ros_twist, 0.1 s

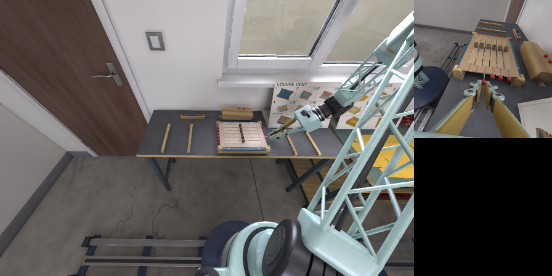R 625 -204 45, -1 71 -71, 100 0 -1, 11. Base. Head 0 50. Camera 57 210 707, 64 0 -77, 0 -100 0

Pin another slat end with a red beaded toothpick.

twist: {linear: {x: 0.004, y: 0.026, z: -0.001}, angular: {x: 0.00, y: 0.00, z: 0.00}}
gripper: {position: 0.000}
cmd_vel: {linear: {x: 0.000, y: 0.000}, angular: {z: 0.00}}
head: {pan: 0.00, tilt: 0.00}
